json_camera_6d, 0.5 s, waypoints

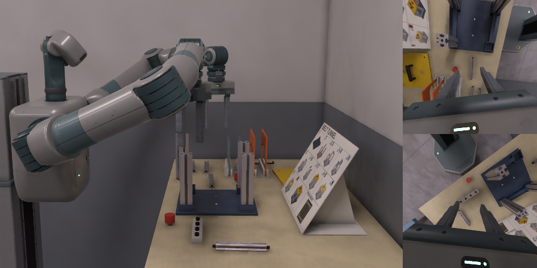R -31 19 1446, 0 98 20, 69 -14 71, 64. L 56 -33 1861, 1 98 20, -97 5 -22, 64. Base. Camera 580, 0 -98 -20
{"right": {"position": [-0.031, 0.019, 1.446], "rotation": [-0.727, -0.138, 0.673, 0.687, -0.145, 0.712], "gripper": 0.064}, "left": {"position": [0.056, -0.033, 1.861], "rotation": [0.230, 0.192, -0.954, -0.973, 0.053, -0.224], "gripper": 0.064}, "base": [0.000, 0.000, 0.000]}

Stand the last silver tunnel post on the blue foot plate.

{"right": {"position": [-0.030, 0.019, 1.446], "rotation": [-0.727, -0.137, 0.673, 0.687, -0.144, 0.712], "gripper": 0.064}, "left": {"position": [-0.077, -0.031, 1.983], "rotation": [0.536, 0.163, -0.829, -0.844, 0.102, -0.526], "gripper": 0.064}, "base": [0.000, 0.000, 0.000]}
